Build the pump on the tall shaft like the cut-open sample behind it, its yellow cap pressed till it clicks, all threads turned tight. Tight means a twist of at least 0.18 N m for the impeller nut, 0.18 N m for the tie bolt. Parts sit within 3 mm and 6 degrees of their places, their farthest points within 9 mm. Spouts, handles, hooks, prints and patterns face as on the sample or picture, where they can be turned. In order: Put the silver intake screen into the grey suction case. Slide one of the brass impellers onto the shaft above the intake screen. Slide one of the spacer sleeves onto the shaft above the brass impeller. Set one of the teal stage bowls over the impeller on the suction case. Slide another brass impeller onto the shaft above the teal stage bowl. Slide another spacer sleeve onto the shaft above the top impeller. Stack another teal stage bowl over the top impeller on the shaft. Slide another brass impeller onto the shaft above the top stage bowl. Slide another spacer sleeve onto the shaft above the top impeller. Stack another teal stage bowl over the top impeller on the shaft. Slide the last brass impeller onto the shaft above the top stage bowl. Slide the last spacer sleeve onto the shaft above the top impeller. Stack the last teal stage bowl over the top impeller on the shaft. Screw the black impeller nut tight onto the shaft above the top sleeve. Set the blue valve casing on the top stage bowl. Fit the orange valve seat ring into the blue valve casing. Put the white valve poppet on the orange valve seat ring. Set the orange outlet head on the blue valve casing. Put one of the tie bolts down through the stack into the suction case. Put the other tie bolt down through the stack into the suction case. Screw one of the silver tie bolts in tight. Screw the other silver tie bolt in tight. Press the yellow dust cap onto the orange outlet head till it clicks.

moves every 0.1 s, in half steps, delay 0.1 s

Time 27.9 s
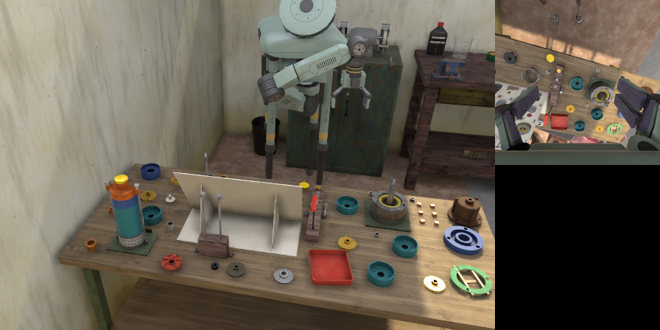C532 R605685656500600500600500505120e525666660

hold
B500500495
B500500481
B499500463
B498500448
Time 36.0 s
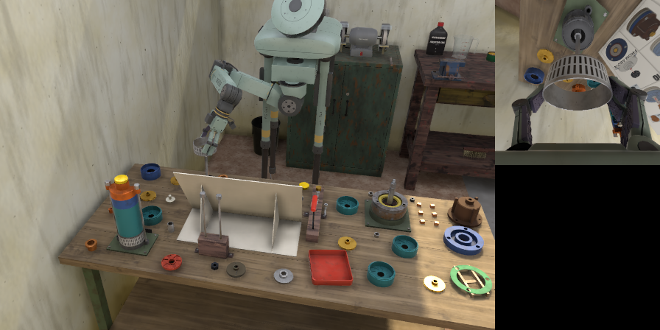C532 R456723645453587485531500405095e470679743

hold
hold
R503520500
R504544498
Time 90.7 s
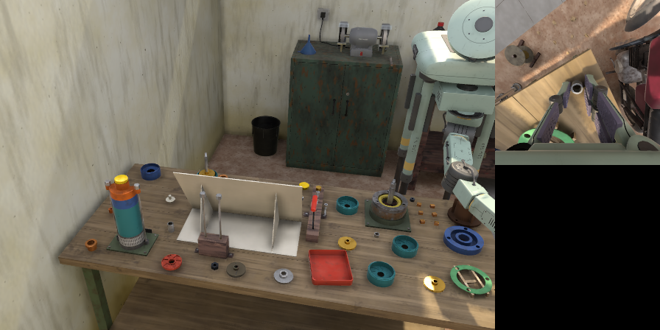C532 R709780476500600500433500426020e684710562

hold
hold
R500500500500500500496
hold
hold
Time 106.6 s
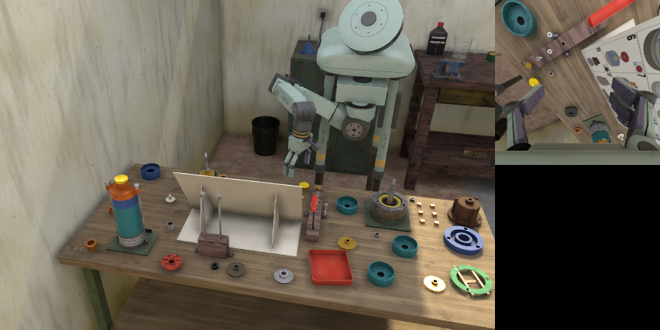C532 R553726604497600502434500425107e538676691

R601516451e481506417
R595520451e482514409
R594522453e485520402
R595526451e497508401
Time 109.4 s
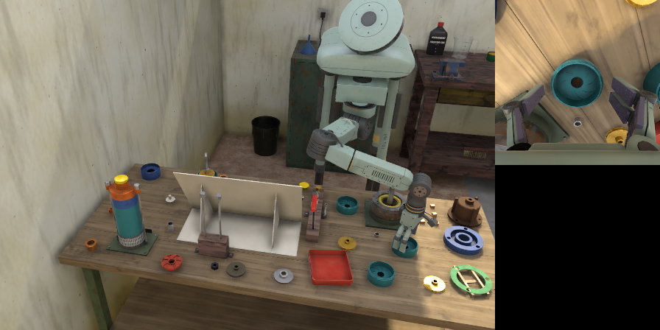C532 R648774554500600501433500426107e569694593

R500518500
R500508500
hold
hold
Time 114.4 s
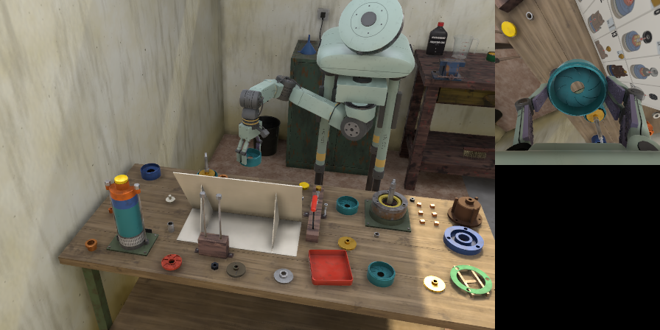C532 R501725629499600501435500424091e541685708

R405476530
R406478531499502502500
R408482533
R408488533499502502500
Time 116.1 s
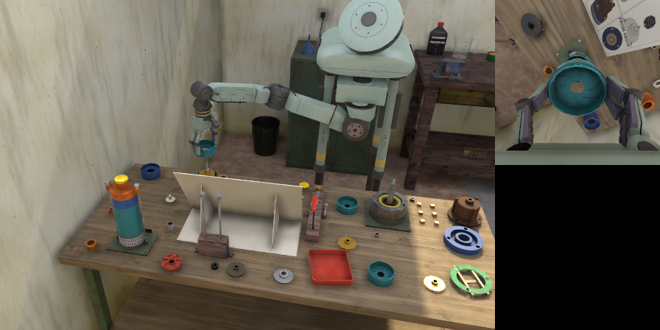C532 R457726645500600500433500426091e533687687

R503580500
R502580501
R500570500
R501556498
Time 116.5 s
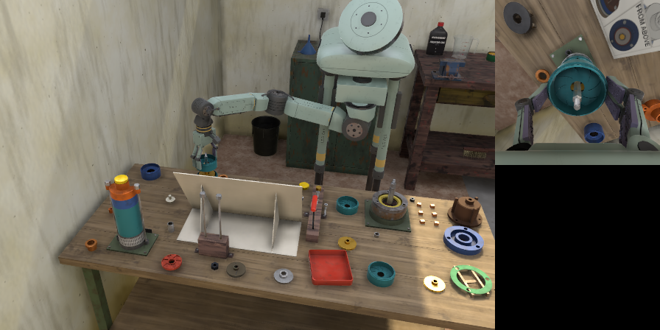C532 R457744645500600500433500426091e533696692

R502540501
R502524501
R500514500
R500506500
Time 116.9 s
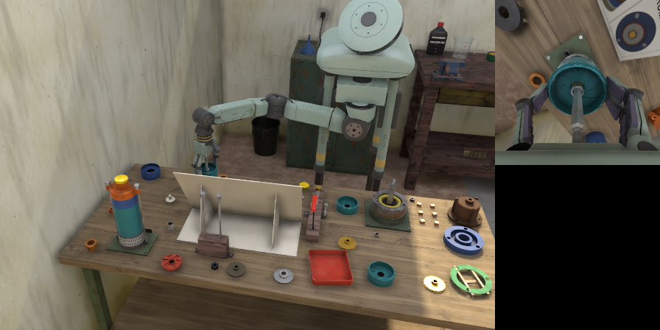C532 R457753645500600500433500426091e532701694

hold
hold
R500502500500498500512
hold
hold
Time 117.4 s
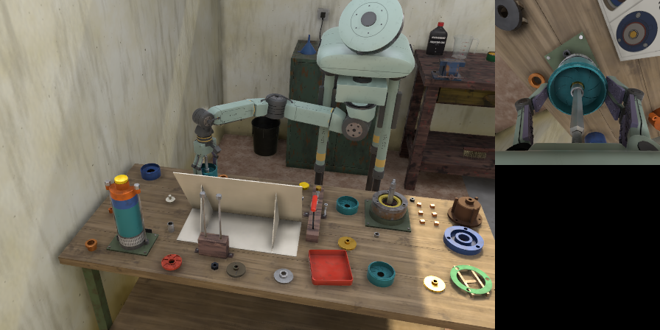C532 R457753645500600500434500425091e532701694

hold
hold
hold
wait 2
R499478502
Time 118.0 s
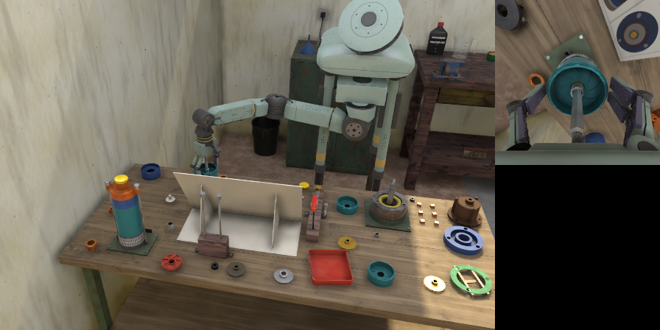C532 R457753645500600500434500425103e532702694

R499454502
R504444495
R512450486
R528458463
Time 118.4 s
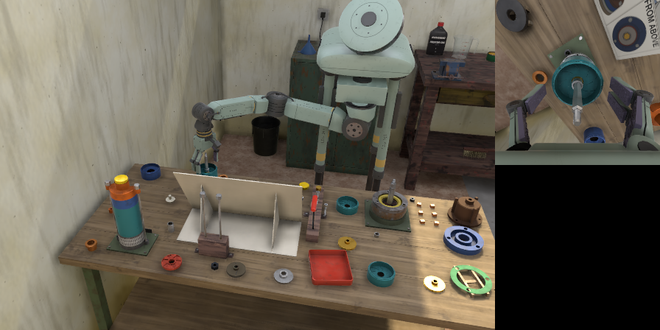C532 R458744644500600500434500425103e533696693

R544468443500498500460
R562476437500498500460
R574480442500498500460
R586482444498498499460
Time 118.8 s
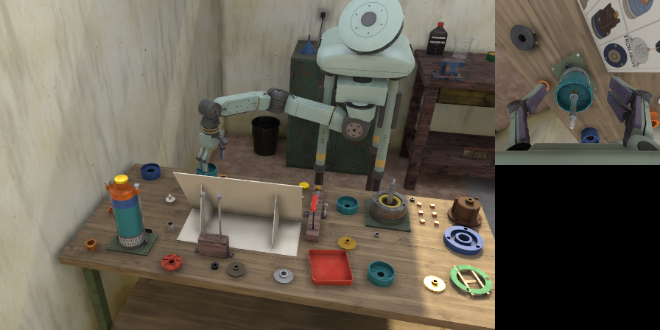C532 R469738633499600501435500424096e534693695

R593484445498498499460
R596486447500498500460
R597486448501498498460
R599486450501498498468
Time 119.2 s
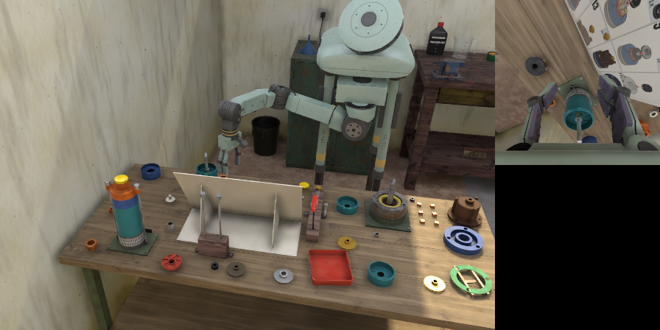C532 R487735623498600500436499423066e535691697

R598488451
R599488450498498499500
R599486450
R602486449501498498500
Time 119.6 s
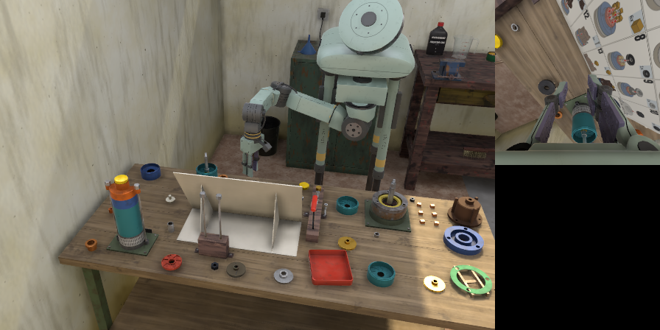C532 R508732612498600501437499422034e536688697

R600488448501498498500
R599490450
R599488450500498500500
R599488450
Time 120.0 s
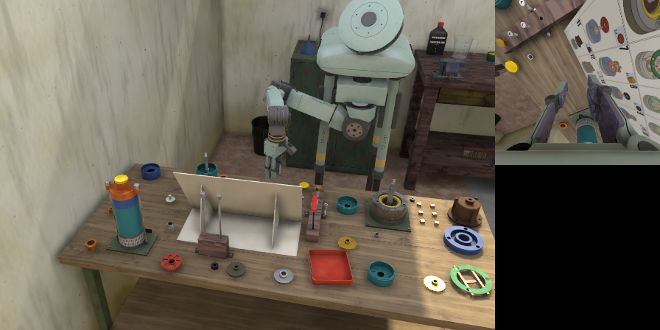C532 R530729602498600501438500422034e535684690

R601490451
R601492451
R599492450
R597496448
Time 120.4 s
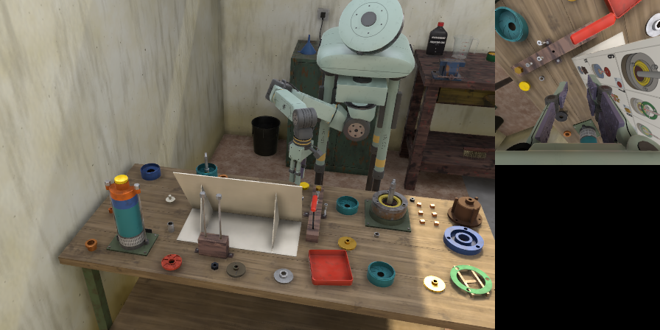C532 R552727592497600502438499421034e535678678

R596502450
R589512452e497512417
R584520453e495522415
R575536453
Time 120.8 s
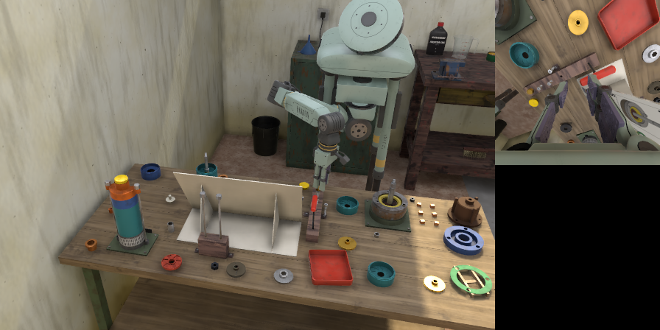C532 R573727581497600502438500421034e535675661

R566550458498502499500
R553566461497504497500
R541578464498504496500
R531590466498504499500
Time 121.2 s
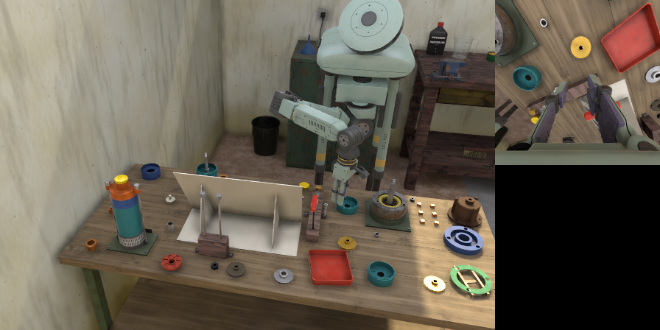C532 R588738572498600501437500422034e537678645

R524594468498506499500
R520594473
R515588476497504497500
R511578478496504499500
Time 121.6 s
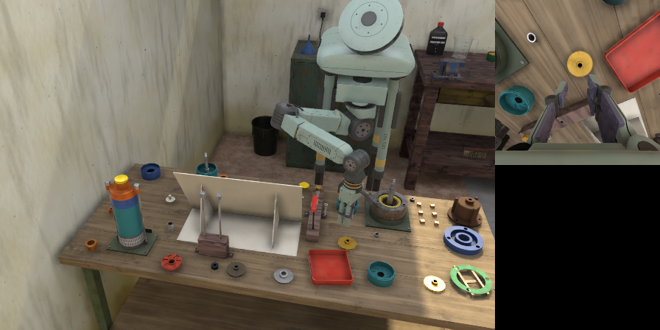C532 R594758565499600502435501424034e538687634

R507562482497504500500
R505536491
hold
R500500500
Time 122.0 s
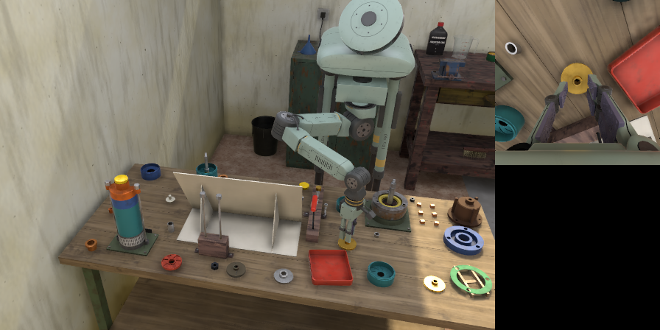C532 R596771562500600500433500426034e538693629

hold
R498504499
R499516502
R499530502
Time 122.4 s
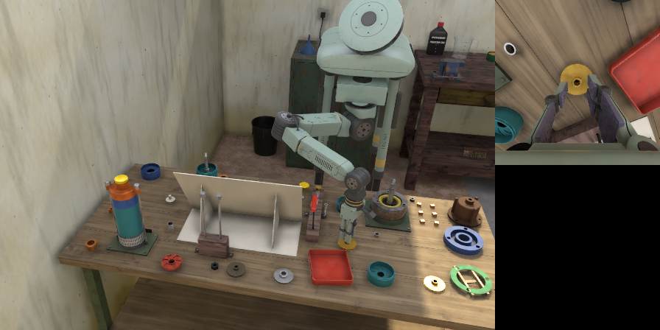C532 R596772562500600500433500426034e538694629

R500532500
R500524500
hold
hold
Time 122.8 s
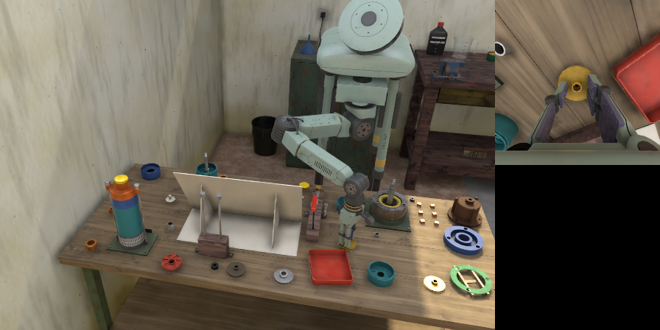C532 R596777562500600500433500426034e538697628

R500500500
R500500500500500500482
hold
hold
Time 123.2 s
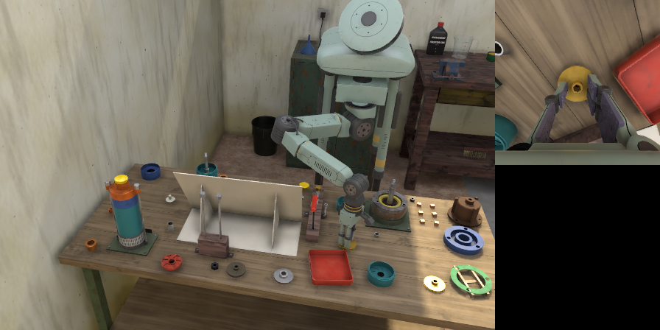C532 R596778562500600500433500426031e538697628

hold
hold
hold
hold
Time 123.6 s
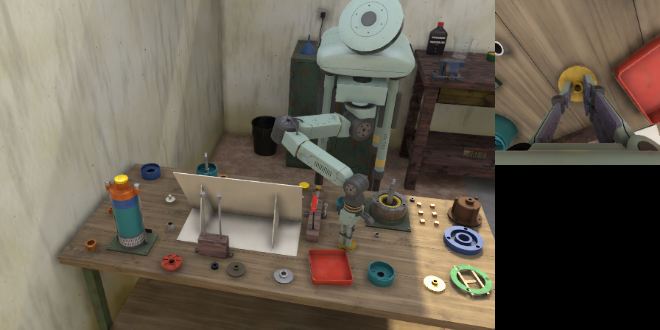C532 R596778562500600500433500426019e538697628

R500500500500500500495
hold
hold
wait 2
R498482506
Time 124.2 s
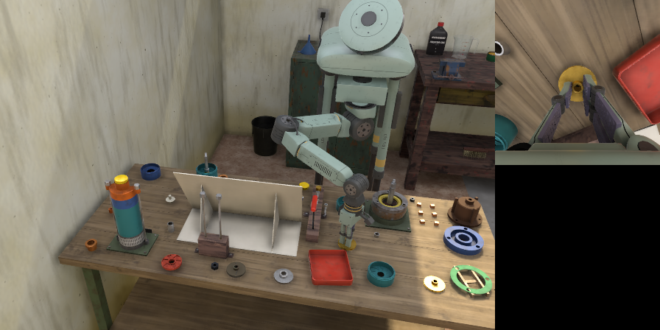C532 R596778562500600500433500426019e538697628

R496462515
R492452538500502500500
R489448564500504500500
R482450581500504500500
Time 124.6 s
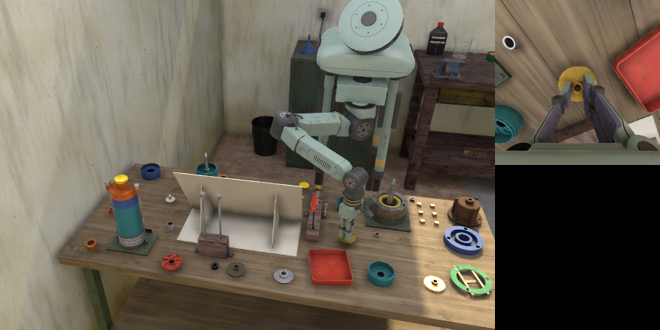C532 R595771566500600500432500426019e537693633

R476452592501504498500
R469454597501504498500e483480611
R459454596503504500500e488484620
R448458587503504500500
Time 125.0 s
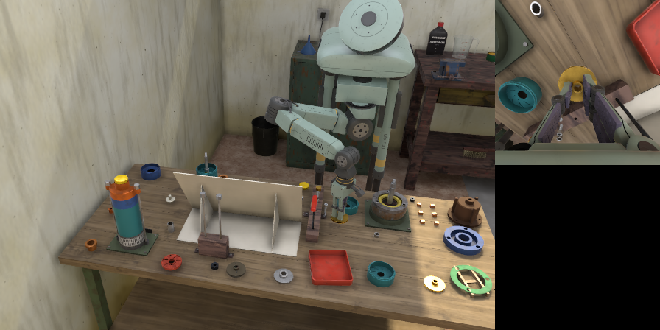C532 R590761585500600499430499429019e532686654

R439462577503504500500
R426464564503504500500
R414464556
R409464550500504500500
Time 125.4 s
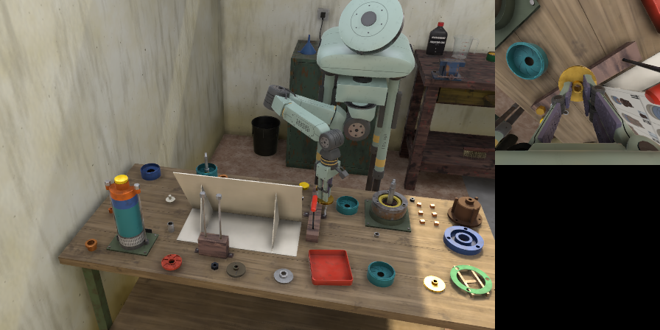C532 R576752601500600500428500431019e533685681

R405464546
R403466542502502501500
R400468539502502501500
R401468538502504501500
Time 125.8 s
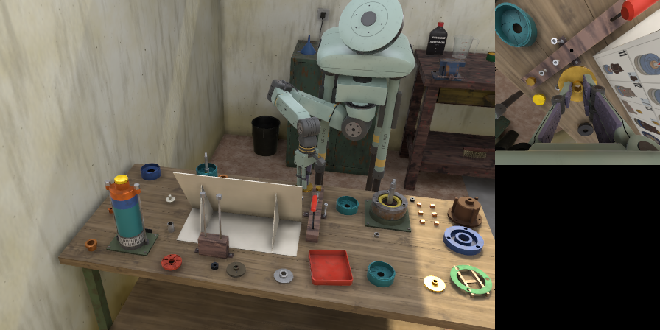C532 R556745611500600500426500432019e537687700

R398466538
R400466536502502501500
R398466535
R398468535500504503500
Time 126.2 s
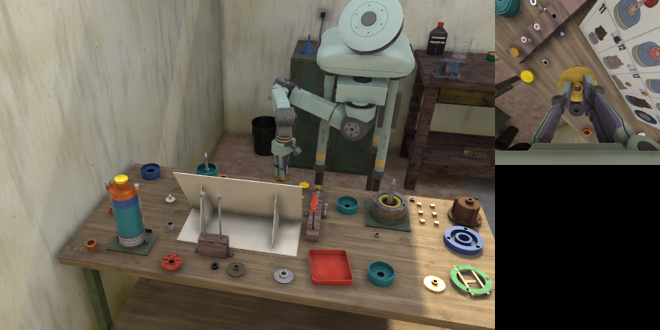C532 R531737620500600501425501434019e541688709

R400468536
R397466537500504503500
R401468535
R401468535500502500500
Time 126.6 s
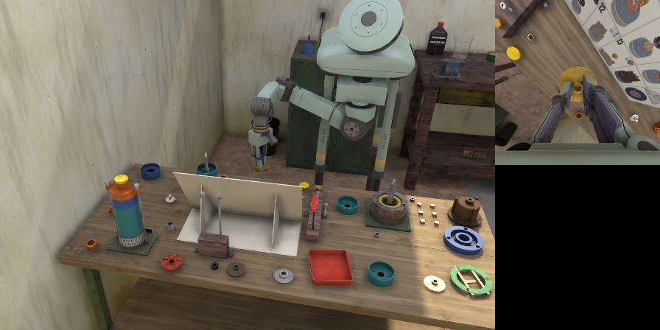C532 R512731627500600500423500436019e542687710

R399470533
R398470535500502503500
R399474533500504503500
R405478533
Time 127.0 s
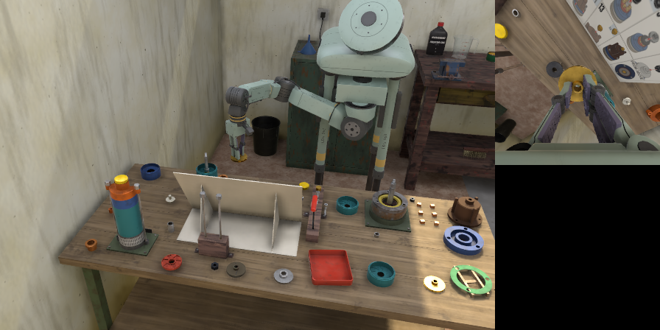C532 R489724635500600500422500437019e540686706

R408482530
R412490528500502503500
R416498526
R428508524
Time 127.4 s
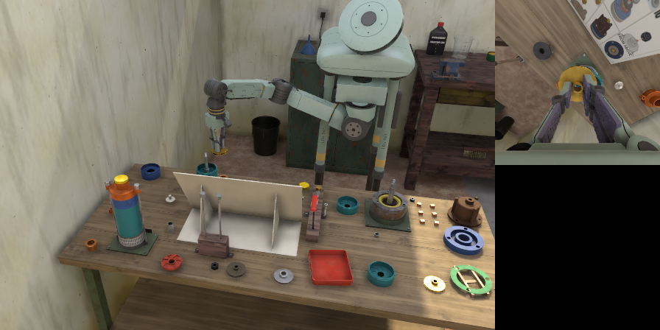C532 R469720641501600500421500438019e536685696

R445514516
R468510507502502501500
hold
hold
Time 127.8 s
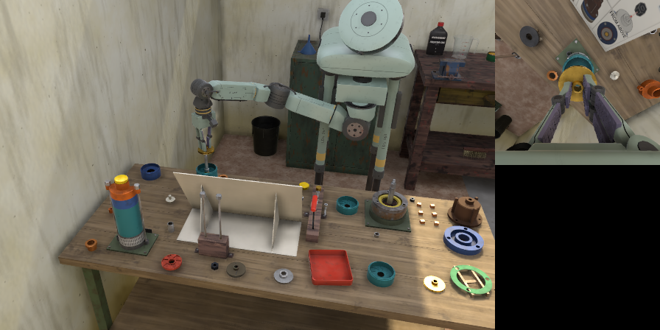C532 R457722645501600500421500439019e533686687

hold
R500512500
R500526500
R499532502
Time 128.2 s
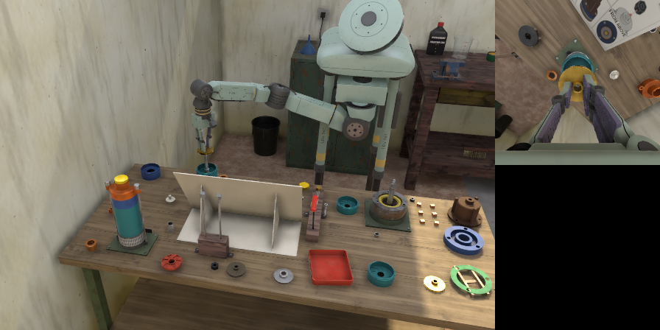C532 R457723645500600500421500439019e533686687

R500532500
R503540500
R500548500
R500560500
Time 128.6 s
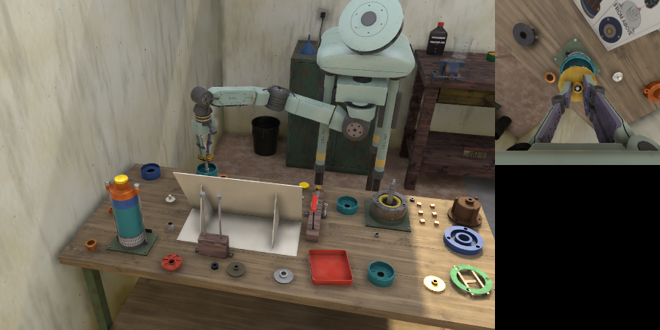C532 R457731645500600501421501439019e533690690

R500560500
R500548500
R500526500
R500512500
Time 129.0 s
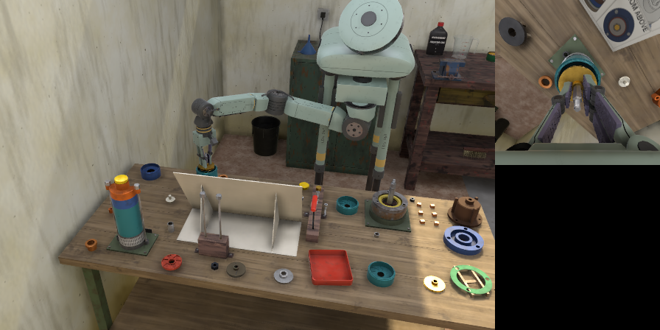C532 R457743645500600500421500439019e533696693

hold
hold
R500500500500498500512
hold
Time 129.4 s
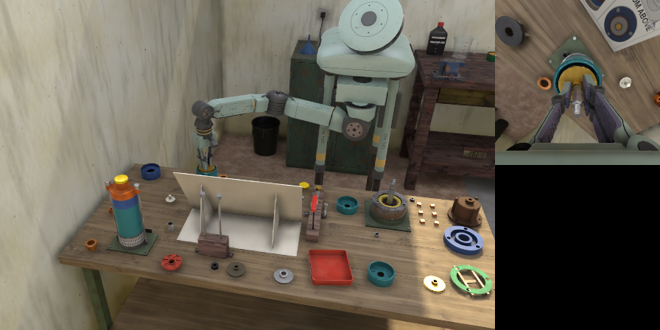C532 R457745645500600500421500439019e532697693

R500500500500500500500
hold
hold
hold
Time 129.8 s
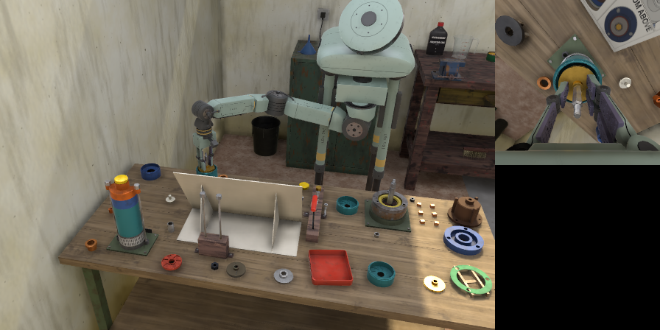C532 R457745645500600500421500439031e533697693

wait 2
R501472498
R500442497
R497422500
R497422503
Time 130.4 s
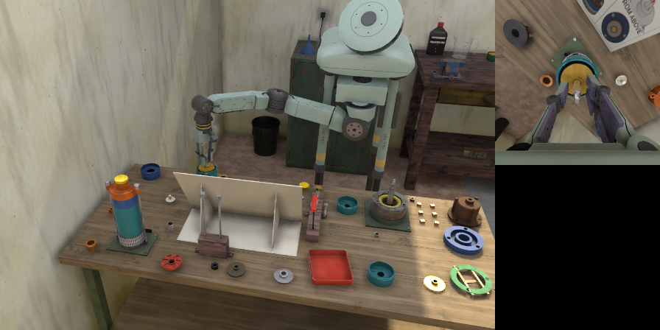C532 R457737645500600500421500439031e533694692

R506428499
R518444494
R536466485500498500500
R555484478500496500503
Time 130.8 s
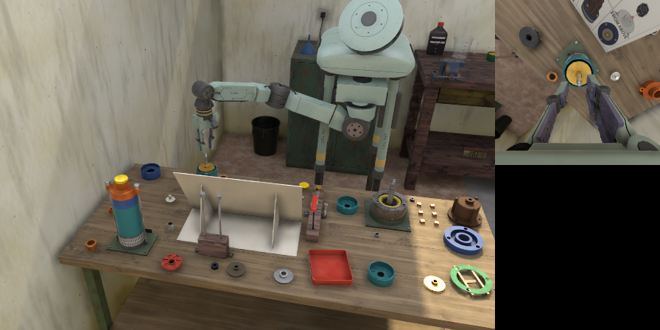C532 R460723644500600500421500439031e534686689

R571498471
R582506467500498500500
R586514465
R592520465500498497500
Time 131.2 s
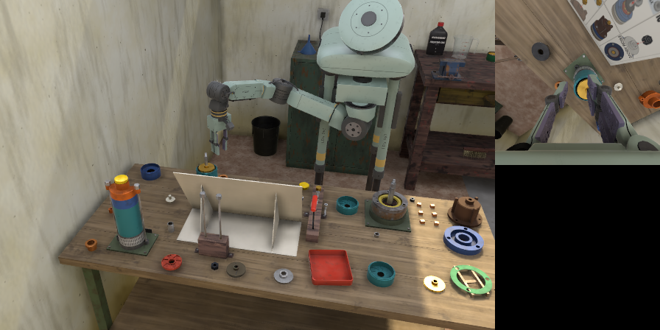C532 R476722638499600500422499437034e537685699

R592522465500496497500
R593522463
R596524463498498499500
R599526462498496499500
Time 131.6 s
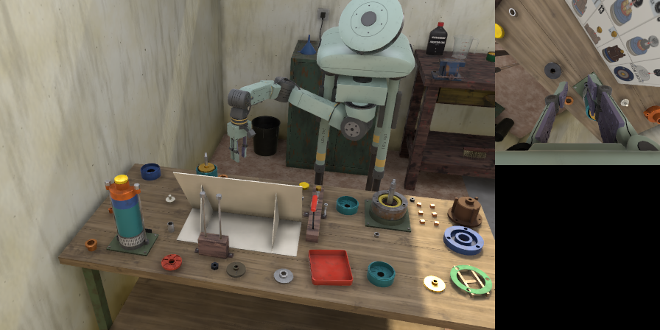C532 R499728630499600501424499435034e540687707

R599528462
R597528461500498497500
R596526463500498497500
R599526460500496497500
